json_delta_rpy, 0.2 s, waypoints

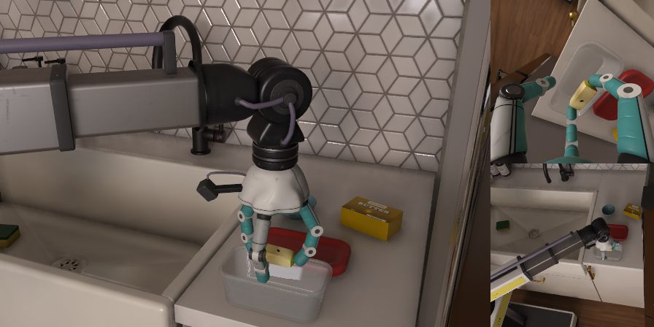R 581 424 89, 0 0 -100, 0 100 0, 61, tips 0 -37 146, 35 18 147, -34 18 146. Camera 773 -163 495, -34 86 -39, 93 37 0

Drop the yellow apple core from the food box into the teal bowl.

{"arm": {"position": {"x": -1.6, "y": 11.8, "z": -0.1}, "rotation": {"roll": -1.2, "pitch": -4.1, "yaw": 4.0}, "grip": 0.33, "thumb": {"thumb_x": 0.0, "thumb_y": 0.0, "thumb_z": -0.1}, "index": {"index_x": -3.1, "index_y": -0.2, "index_z": -0.6}, "middle": {"middle_x": 2.7, "middle_y": -0.3, "middle_z": -0.4}}}
